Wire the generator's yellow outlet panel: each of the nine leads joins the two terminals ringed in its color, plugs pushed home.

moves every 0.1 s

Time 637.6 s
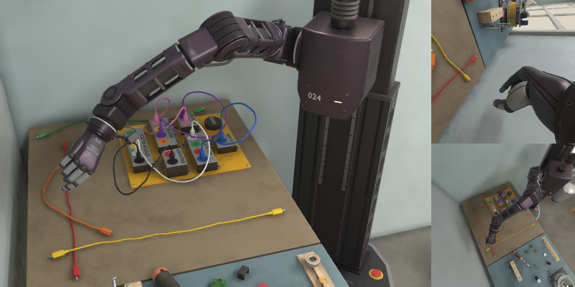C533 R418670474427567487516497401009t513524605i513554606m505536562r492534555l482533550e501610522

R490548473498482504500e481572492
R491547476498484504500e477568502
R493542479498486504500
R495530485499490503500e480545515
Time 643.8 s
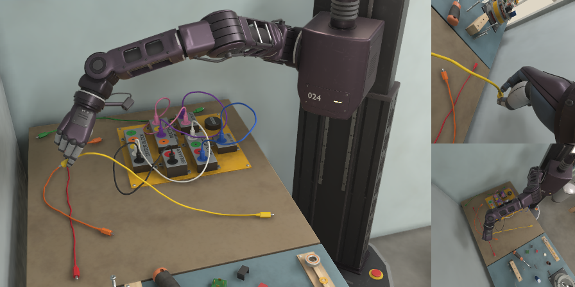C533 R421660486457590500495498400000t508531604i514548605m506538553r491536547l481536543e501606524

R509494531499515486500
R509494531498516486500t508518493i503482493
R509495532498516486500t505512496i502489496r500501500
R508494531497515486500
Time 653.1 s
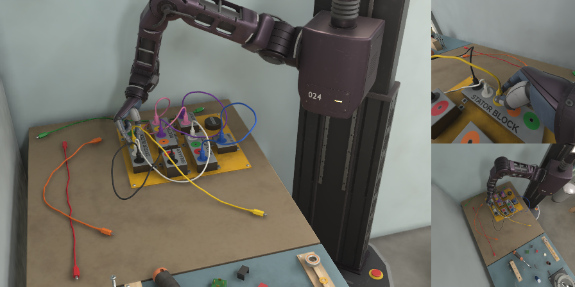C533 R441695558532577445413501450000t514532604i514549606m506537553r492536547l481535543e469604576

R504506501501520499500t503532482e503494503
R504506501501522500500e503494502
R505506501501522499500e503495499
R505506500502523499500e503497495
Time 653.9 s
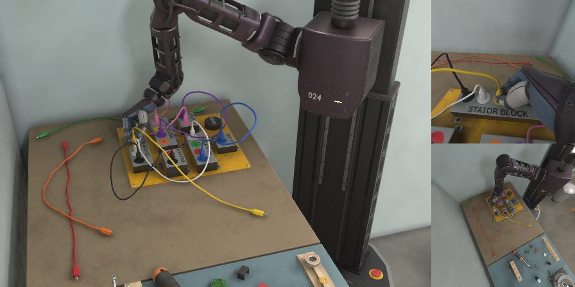C533 R442695558502577436400501498000t514532604i514549606m506537553r492536547l481535543e472599574

R499504500501481500500
R499504500501479500500
R500504500501485499500
hold
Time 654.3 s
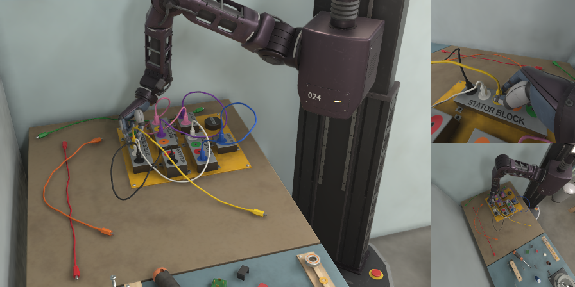C533 R442696558517577439404501474000t516531604i514548605m506537553r492536547l481535543e471601577

hold
hold
R502505500500492500500
R501505499500483500500
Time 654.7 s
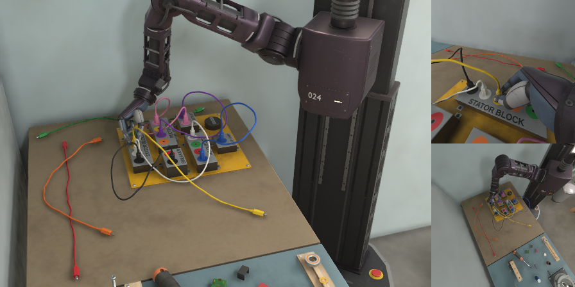C533 R442696558519577440404501471000t516531604i514549605m506537553r492536547l481535543e470602577

R500506499501478499500e493512507
R500507499501480499500
R502507500501494499500t499533482
R504506500501509499500
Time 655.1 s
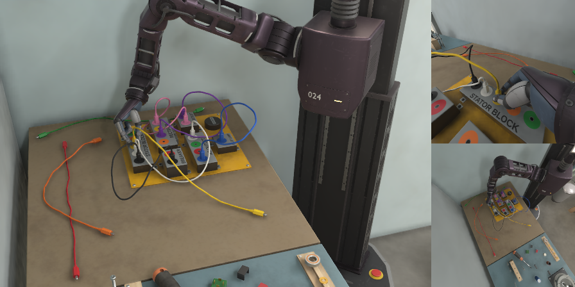C533 R441696558532577445413500451000t519530604i514547605m506537553r492536547l481535543e469604579

R505506501501519499500t500533481
R505506501501522499500
R506507500501522499500
R505507500502523498500
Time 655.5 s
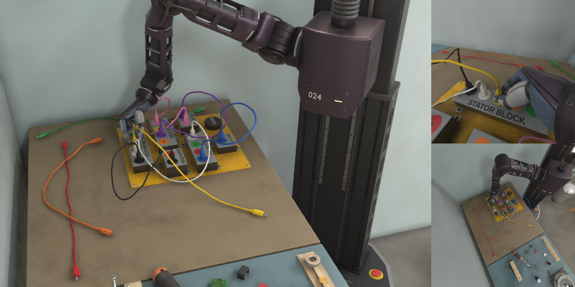C533 R442696558514577438402500478000t517531604i514548605m506537553r492536547l481535543e470602578

R505507500501523498500
R505507500501520498500
R503508500501506499500
R501508500502491499500e497505507
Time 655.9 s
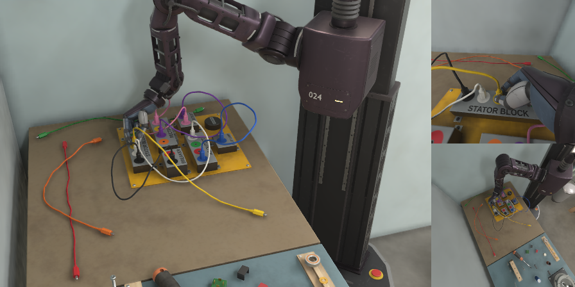C533 R442696558503577436400500495000t515532604i514549606m506537553r492536547l481535543e471600576

R499508500502481499500
R499508500501480499500
R500508500501486499500
hold
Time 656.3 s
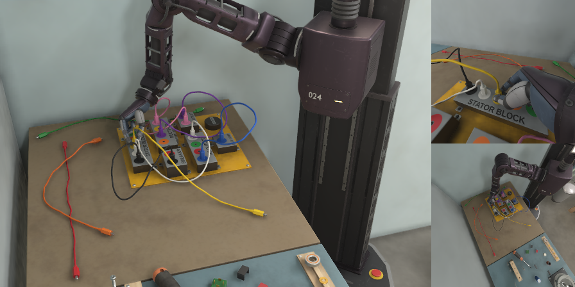C533 R442696558517577438404500473000t518531604i514548605m506537553r492536547l481535543e470602579

hold
hold
R502506499t499518493i502482492
R502505499t500499500i500499500
R502503498t499498500i498502500
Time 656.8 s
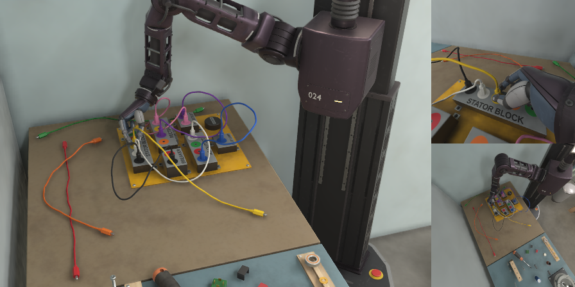C533 R441697559517577439404500474001t520530604i519549606m506537553r492536547l481535543e470602579

R503501497t498497500i495504500
R502498499t497492500i498508499m500500502r500500501l500500501
R501496500t496491500i498508499m500500505r500499504l500500503
R501492502t496494500i498505500r500499503l500499503
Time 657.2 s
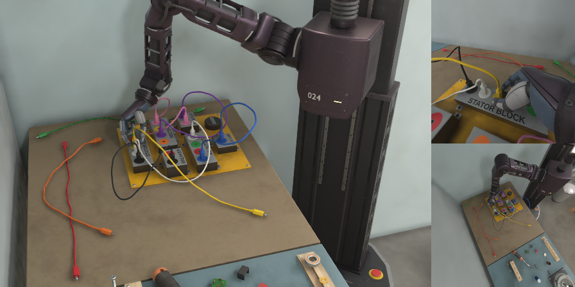C533 R442696558518577439404501473011t517523604i514557605m506537555r492535549l481535544e471601579

R500488503t497498500i499501500m499500505r500499505l501498505
R499483505t498500500m499499504r500499504
R499478506i500499500m500499503r500499504l500500501
R500470506m500500502r500500502l500500501
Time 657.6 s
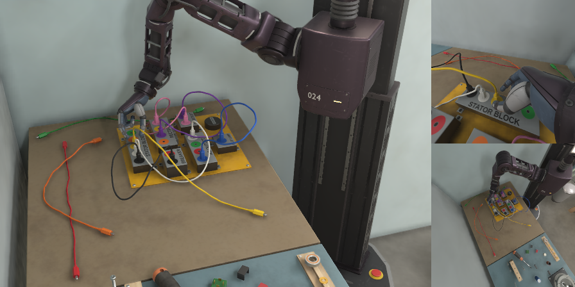C533 R441691560518577439404501473014t513521604i513558605m505536561r492534554l482533549e473597578

R500461505500500501500r500500501l500500501e520472497
R500455503e524469496
R500455501m500500501e525471495
R501465500t499500500
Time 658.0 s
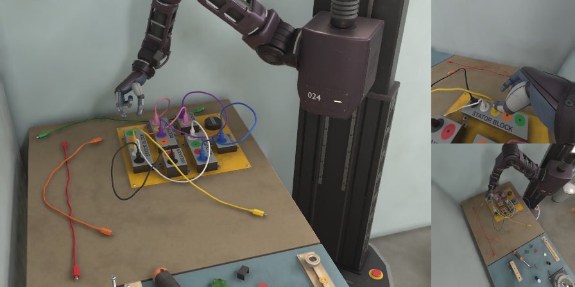C533 R441675562517578439404500473014t513521604i513558605m505536562r492534555l482533549e482585576

R501478499
R501490500
hold
hold
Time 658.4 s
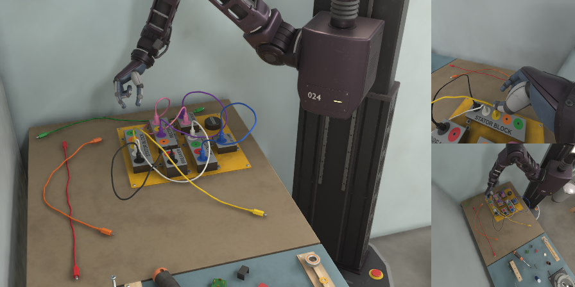C533 R441669562517578439404501473014t512521604i513558605m505536562r492534555l482533549e486582575

hold
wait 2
R501495499e499496502
R501487499e499488502
R501478500e500480501
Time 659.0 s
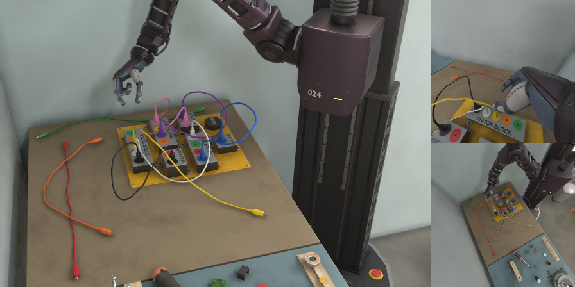C533 R441667562517578439404501473014t512521604i513558605m505536562r492534555l482533549e486579575

R501472500e501476499
R501470500e502474499
R501472499e501475500
R501476499e499477501
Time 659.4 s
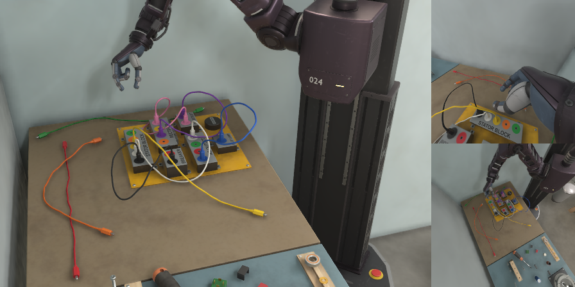C533 R441656562517578439404501473014t512521604i513558605m505536562r492534555l482533549e487570575

R501480499e496480502
R501487500e494485502
hold
hold
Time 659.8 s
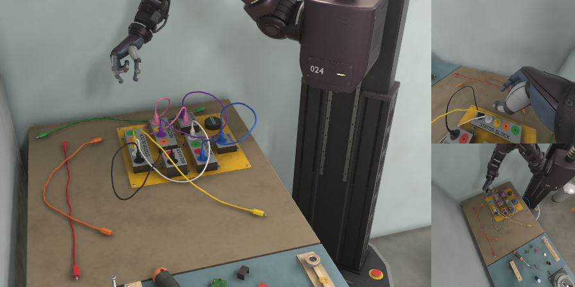C533 R441651562517578439404501473014t512521604i513558605m505536562r492534555l482533549e485563575

hold
hold
hold
B501500500
B508503500
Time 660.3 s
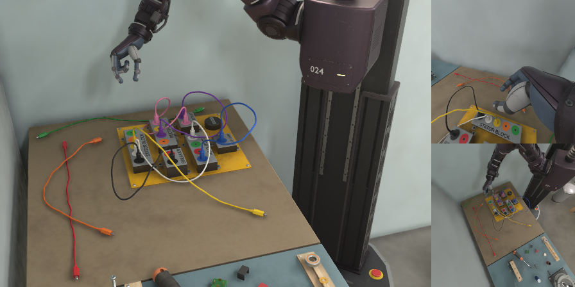C533 R441651562517578439404501473014t512521604i513558605m505536562r492534555l482533549e486563575

B522508500
B537514499
B547518499
B551520499
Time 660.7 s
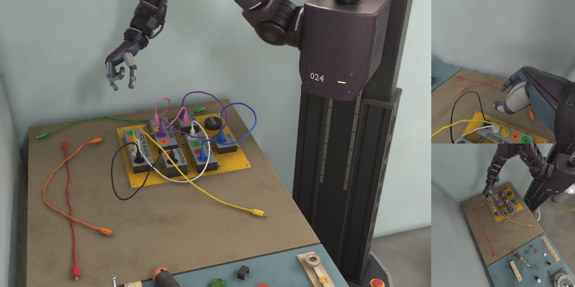C533 R439651548517578439404501473014t512521604i513558605m505536562r492534555l482533549e484563561

B548518500
B539515500
B526510500
hold
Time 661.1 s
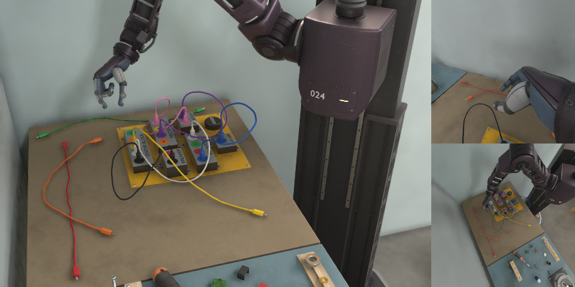C533 R436651530517578440404501474014t512521604i513558605m505536562r492534555l482533549e481563543

R502498504499500501500
hold
R501499500
hold
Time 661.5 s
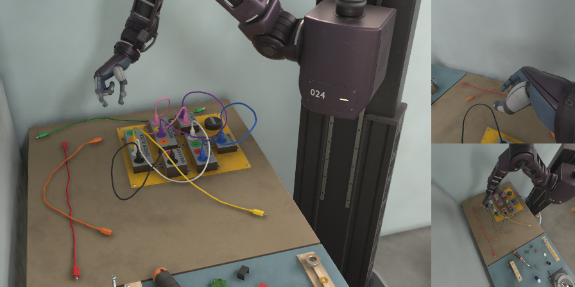C533 R436650531517577439404500474014t512521604i513558605m505536562r492534555l482533549e481563543

hold
hold
hold
R500500501501501500500
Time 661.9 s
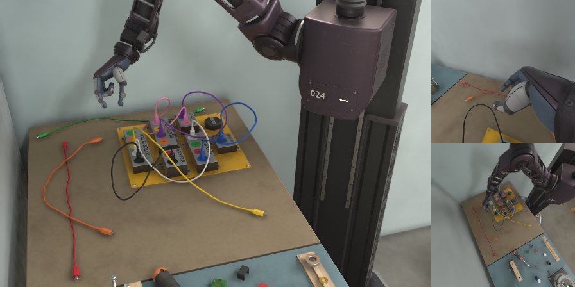C533 R436651530517577439404500474014t512521604i513558605m505536562r492534555l482533549e481563543

R500500502503502501500
R498501505507505502500
R496503509511507503500
R494504512514509503500
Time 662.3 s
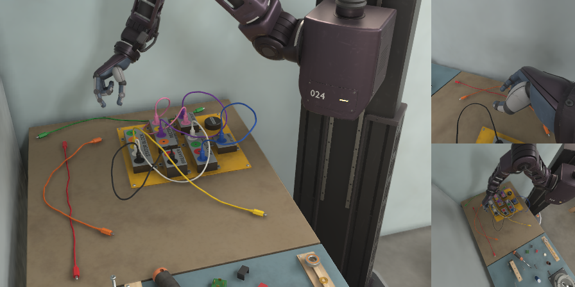C533 R435651532512582445402500479014t512521604i513558605m505536562r492534555l482533549e482563539

R493505514516511503500
R492504513517511502500
R492504513517511502500
R492505513517511501500
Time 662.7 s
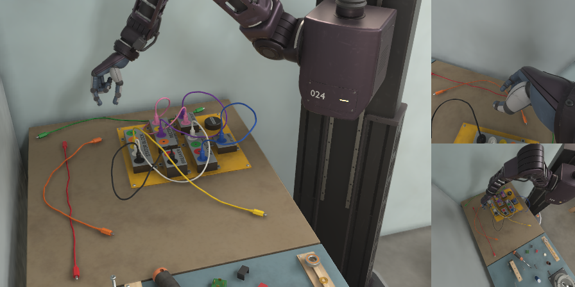C533 R431654538503593463400500493014t512521604i513558605m505536562r492534555l482533549e485564529

R492505514517511501500
R492505514517511500500
R492505513517511500500e504513474
R491506513517512499500e502514477
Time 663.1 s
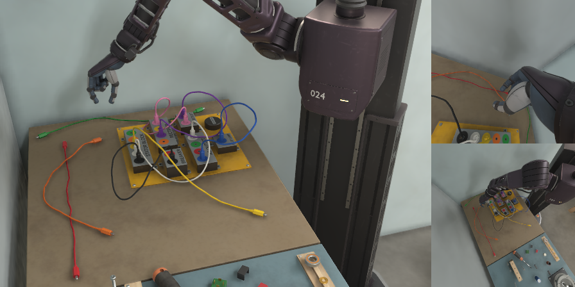C533 R428656543499598481400500506014t512521604i513558605m505536562r492534555l482533549e486568517

R491506513517512498500e501514480
R491506514517511498500e499512485
R492506514517511497500
R491506515517511496500
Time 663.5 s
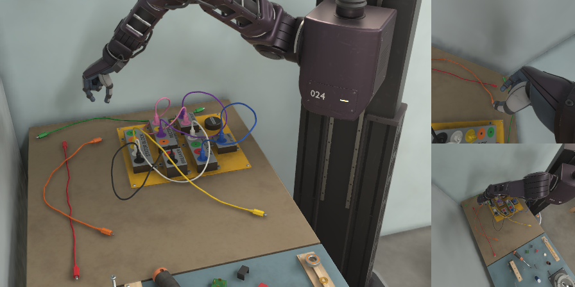C533 R424659550501600507403500523014t512521604i513558605m505536562r492534555l482533549e486572512

R490507515517512496500
R489506515517511497500e482485553
R489506514517511496500e479496546
R491511514517512494500
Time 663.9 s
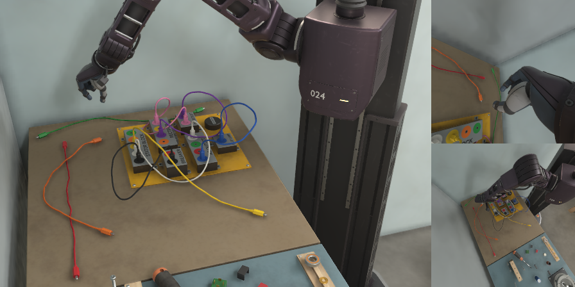C533 R420661557509596528407498537014t512521604i513558605m505536562r492534555l482533549e481568527

R491517513516512493500
R491525514516512492500
R491531514515511492500
R491535515515512492500e474553489
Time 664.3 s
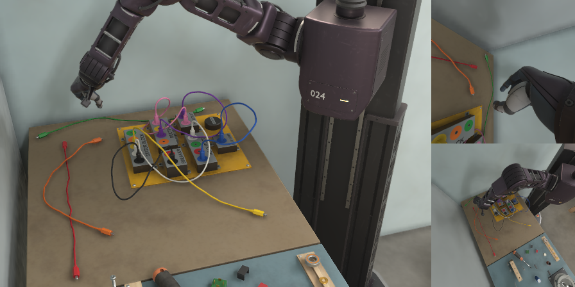C533 R416670562524586544414498551014t512521604i513558605m505536562r492534555l482533549e471580529

R490536515515511492500e477560486
R490536514514511491500e480566489
R491536514513511490500e483571495
R491533514512511491500e489573499
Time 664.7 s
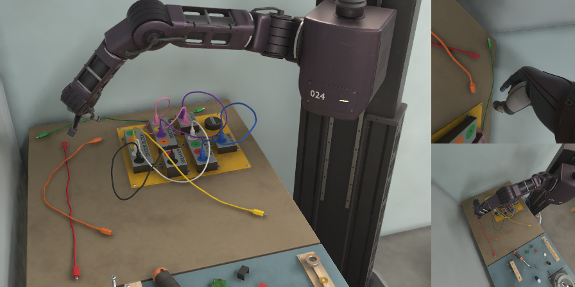C533 R413682567540574554421497562014t512521604i513558605m505536562r492534555l482533549e463605525

R492530512510509492500
R495522508507506494500
R498513505504504496500
R500505502
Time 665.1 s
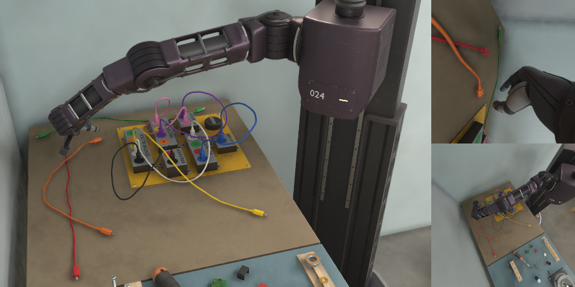C533 R411692572554562557429497570014t512521604i513558605m505536562r492534555l482533549e461627527

hold
hold
hold
R501504500500497500500
R502509500500494500500e504506491
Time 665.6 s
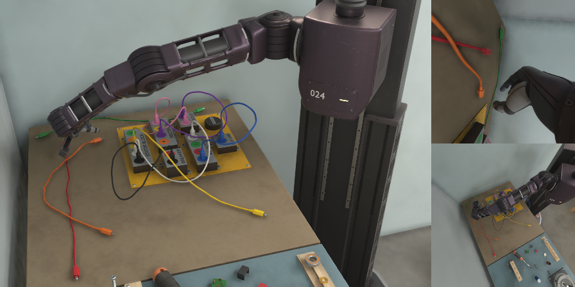C533 R411693572555562557429497571014t512521604i513558605m505536562r492534555l482533549e461629527

R504518499500490500500e507509485
R504522499500489501500e509514483
R504521500500491501500e507515489
R502516501e505516496
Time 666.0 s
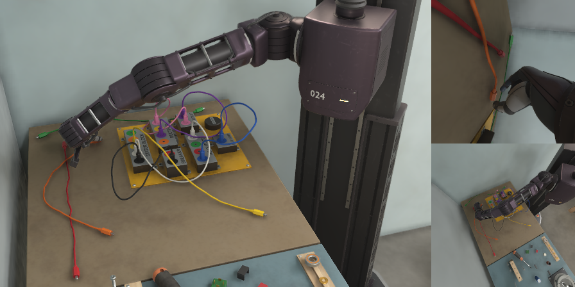C533 R411701572546561564420497560014t512521604i513558605m505536562r492534555l482533549e464633522

R501510500e503513501
R501506500e502510502
hold
Rt501500500
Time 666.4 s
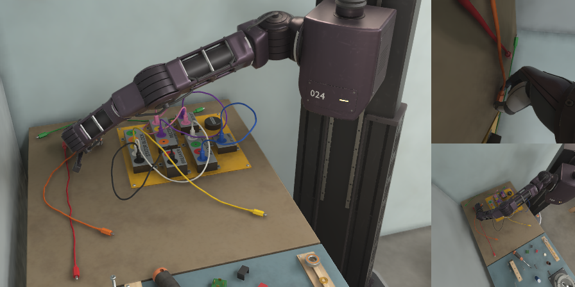C533 R411704572545562564420497560013t511521604i513558605m505536562r492534555l482533549e465637521

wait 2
R501500501t502504500i500495500
R501501501t501504500
Ri500494500
Rt502504500i501494500
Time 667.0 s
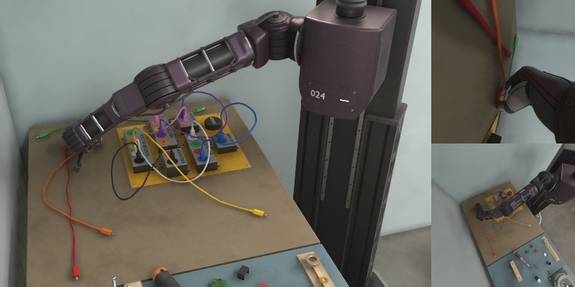C533 R411705572545562564420497560009t511524604i512555606m505536562r492534555l482533549e465637522

Rt502504500i501493499
Rt501504500i501492499
R502501500t501504500i501491499
Rt501504500
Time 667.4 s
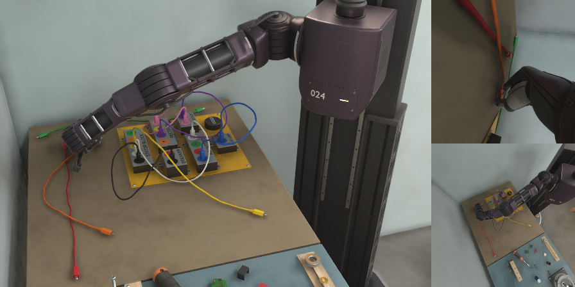C533 R411704572545562565420497560004t512528604i513552607m505536562r492534555l482533549e465637522

Rt501504500i501491499
Rt501501500i501494499
Rt502511496i503484494m500500499r500500499
Rt504522491i505474488m500500497r500500497l501500498
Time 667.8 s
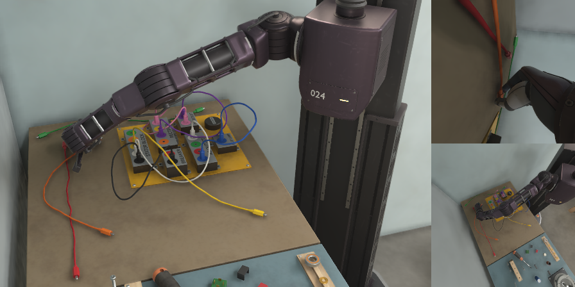C533 R411704572545561565420496559002t511528605i513549607m505536562r492534555l482533549e465637522

Rt505529486i507468482
Rm500500497
Ri507468482m500500497r500500498l501500498
Rr500500498
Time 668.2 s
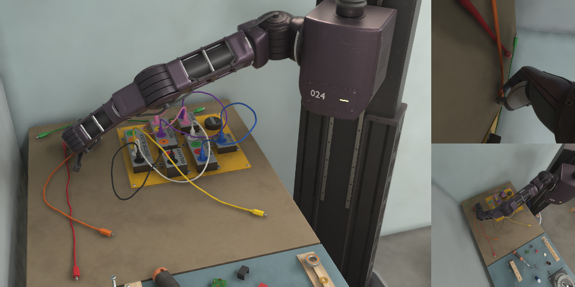C533 R411704572545561565420496560000t512531604i513549606m505537558r492534552l483533547e465637522

Rm500500497r500500498l500500498
hold
R502500499t504525488i506469483m500500497r500500498l500500498e503503497
R502497499
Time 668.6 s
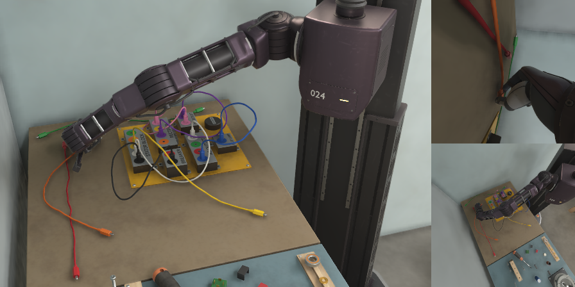C533 R411704572545562565420497560000t511531604i513548606m505537555r492533550l482533545e465637521

R502493499t504524489i506470485m500500498r500501498l500501498
R501489500t504522491i505473487m500501498
R501489500t505514495i503481492r500501499e502495495
R501491501t505511497i502485495l500501499e503499495
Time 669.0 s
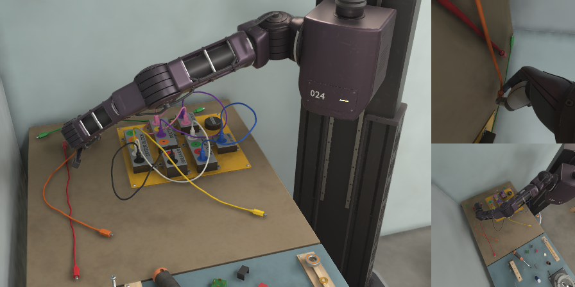C533 R411701572545562564420497560001t510529604i513548606m505538553r492535548l482534543e465635519

Rt505512496i502486495r499501499
hold
Rr500501499
hold
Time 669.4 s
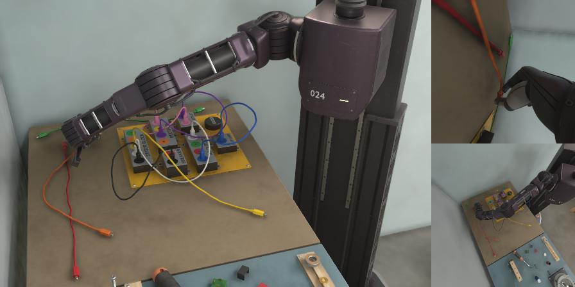C533 R411700572545562564420497560002t512528605i513548606m505538553r492536547l482535542e466635518

hold
hold
hold
hold
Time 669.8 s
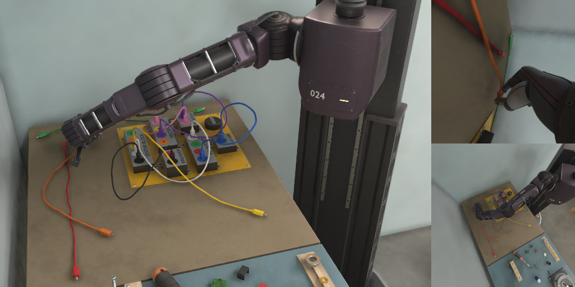C533 R411700572545562564420497560002t512528605i513548606m505538553r492536547l482535542e466635518

hold
hold
R502496500499499500500
R503492500498499501500
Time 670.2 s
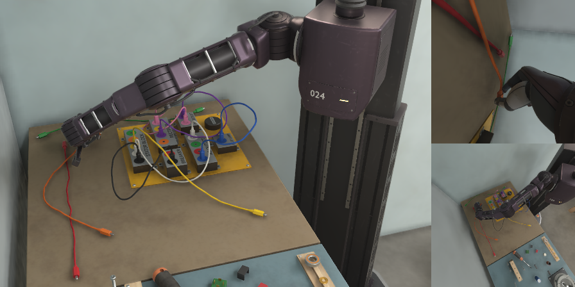C533 R411700572545562564419497559002t512528605i513548606m505538553r492536547l482535542e466635518

R504484499495499504500e503482487
R506477499492499506500e504471484
R507471499488499509500e505458484
R509468500485498510500t503516495i503484494
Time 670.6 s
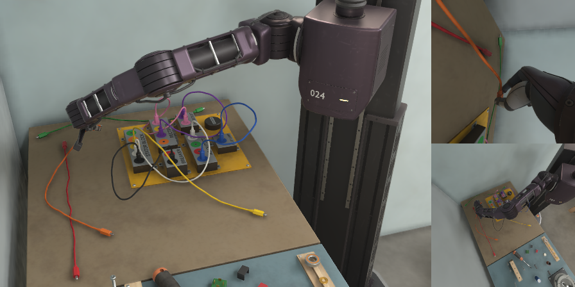C533 R413692571538573556419497558001t512528605i513547606m505538553r492536547l482535542e467624512

R510466501484498511500t503519493i503482492
R511466501484498511500t503521492i504479491
R510466501484499511500t504523490i502477489
R510466501484499510500t507525489i502475487
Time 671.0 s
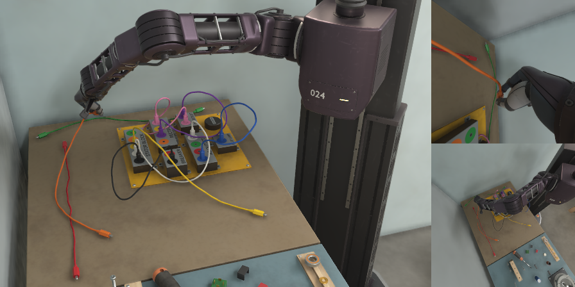C533 R416679571525589539418498557000t509530604i514547606m505538552r492536547l482535542e470602512

R510467501484498510500t508526488
R511467501484498510500
R511468501484498511500
R511469500483498510500
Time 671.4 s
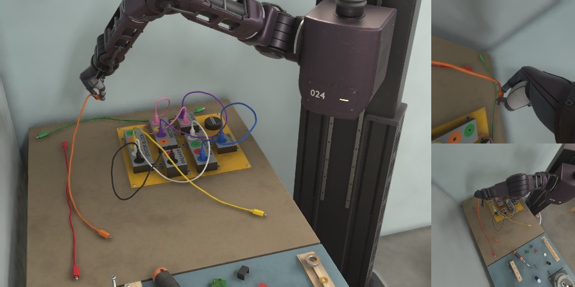C533 R419667571511597520416498555000t510529604i513547606m505538552r492536547l482535542e474580521

R514473500483498510500t508522491i504478490
R516476500483499510500t509524489i505476488
R519480499483499510500t508522491i504478490
R521482498483498510500t507525489i505476488
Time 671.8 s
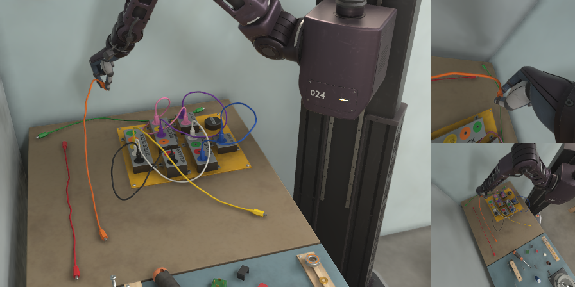C533 R425658570497600497415499553001t514529605i514547606m505538552r492536547l482535542e481563538

R522487498484498510500t504523490i504478490
R521492498484499509500t503526488i505476488e518484547
R519504498484499509500t502524490i504478490e507496543
R516517498484499509500t502516494i503485494e494508539
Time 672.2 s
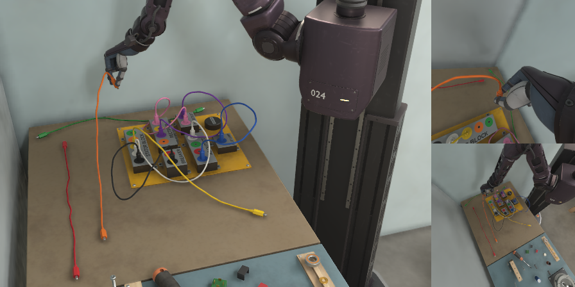C533 R432657569484596476414499552001t514529605i514547606m505538552r492536547l482535542e488557555

R514530498485498508500t502513495i502488495e479522532
R514538498485498508500i501487495e469533527
R514542498485498508500t502513496e463542522
R513542498486499508500e463550520
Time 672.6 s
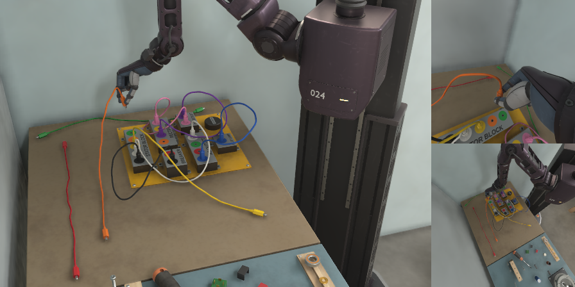C533 R437671567476587457413500550001t514529604i513548606m505538552r492536547l482535542e478567566

R512540498487499508500e466552516
R511534499488499507500e472550513
R508524499491499505500e481538508
R505515499495500504500e488525505
